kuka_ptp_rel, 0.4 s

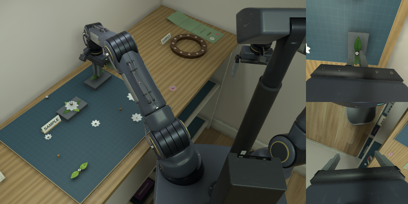R joints -27 13 7 99 -18 80 39, 367 -89 1110, 0 0 -100, 0 100 0, 110. L joints 29 43 -8 59 -12 67 -62, 509 540 914, 0 0 -100, 51 86 0, 12. Torso joints 514. Base. Camera -599 264 1930, 69 1 -73, 8 -99 6

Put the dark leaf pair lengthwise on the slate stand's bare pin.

L: PTP_REL {A1 0.25, A2 0.76, A3 0.01, A4 0.29, A5 0.02, A6 -1.08, A7 0.04}
L: GRIP(10.5)
